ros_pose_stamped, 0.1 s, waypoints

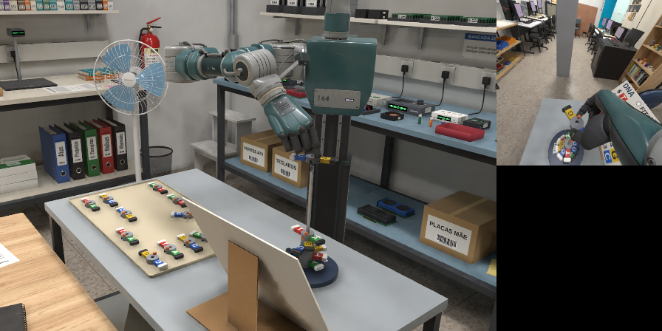R 575 2 1133, -23 36 -91, 84 54 0, 12, tips 15 29 124, 15 67 125, 7 45 63, -10 43 56, -22 42 51. Base. Camera 1581 106 1457, -92 -22 -33, -24 97 2
pose: {position: {x: 0.5751, y: 0.0022, z: 1.1334}, orientation: {x: -0.467, y: -0.857, z: -0.104, w: 0.189}}
gripper: {position: 0.0123}
thumb: {thumb_x: 0.0150, thumb_y: 0.0285, thumb_z: 0.1242}
index: {index_x: 0.0151, index_y: 0.0670, index_z: 0.1250}
middle: {middle_x: 0.0066, middle_y: 0.0446, middle_z: 0.0629}
ring: {ring_x: -0.0100, ring_y: 0.0433, ring_z: 0.0557}
little: {little_x: -0.0219, little_y: 0.0417, little_z: 0.0508}
base: {forward: 0.0000, left: 0.0000, turn_left: 0.000}

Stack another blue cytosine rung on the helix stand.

pose: {position: {x: 0.5744, y: 0.0023, z: 1.1309}, orientation: {x: -0.470, y: -0.856, z: -0.109, w: 0.187}}
gripper: {position: 0.0000}
thumb: {thumb_x: 0.0159, thumb_y: 0.0410, thumb_z: 0.1211}
index: {index_x: 0.0170, index_y: 0.0557, index_z: 0.1216}
middle: {middle_x: 0.0066, middle_y: 0.0446, middle_z: 0.0628}
ring: {ring_x: -0.0102, ring_y: 0.0436, ring_z: 0.0556}
little: {little_x: -0.0207, little_y: 0.0399, little_z: 0.0522}
base: {forward: 0.0000, left: -0.0001, turn_left: 0.000}
